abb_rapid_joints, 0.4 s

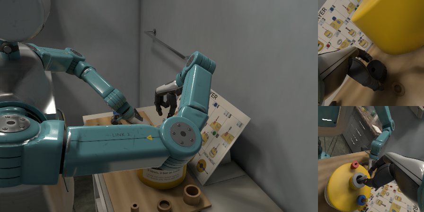R joints 84 7 -61 70 99 -89 -53, 472 41 266, -1 1 -100, -41 91 1, 12, tips 15 27 125, 15 66 126, 7 43 74. L joints 68 57 -95 118 27 -52 65, 449 206 42, 0 0 -100, -95 30 0, 87, tips 15 4 124, 24 -97 126, 6 -98 125. Torso joints 326. Base. Camera 143 -644 696, 36 81 -47, 92 -39 5
T_ROB_R: MoveAbsJ [83.8,7.2,-61.1,70.0,99.1,-88.8,-53.2], vmax, fine, tool0;
T_ROB_R: g_MoveTo 12.3;
T_ROB_R: Set_thumb [15.4,27.5,124.8];
T_ROB_R: Set_index [15.4,66.0,125.7];
T_ROB_R: Set_middle [6.6,43.5,74.0];
T_ROB_L: MoveAbsJ [67.6,57.3,-94.7,117.7,26.9,-51.6,65.0], vmax, fine, tool0;
T_ROB_L: g_MoveTo 87.0;
T_ROB_L: Set_thumb [15.3,4.2,124.2];
T_ROB_L: Set_index [23.8,-97.4,125.5];
T_ROB_L: Set_middle [6.2,-98.1,125.3];
Set_torso [326.4];
Set_base [0.0,0.0,0.0];

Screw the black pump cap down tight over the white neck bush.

T_ROB_R: MoveAbsJ [84.1,7.1,-60.9,69.8,99.3,-89.1,-53.0], vmax, fine, tool0;
T_ROB_R: Set_thumb [15.7,27.5,124.8];
T_ROB_R: Set_index [14.9,65.9,125.7];
T_ROB_R: Set_middle [6.5,43.6,73.6];
T_ROB_L: MoveAbsJ [67.1,57.2,-94.7,117.5,26.3,-51.4,65.3], vmax, fine, tool0;
T_ROB_L: g_MoveTo 83.4;
T_ROB_L: Set_thumb [15.3,0.2,124.2];
T_ROB_L: Set_index [23.8,-95.4,125.5];
T_ROB_L: Set_middle [6.2,-95.1,125.3];
Set_base [0.1,0.0,0.0];
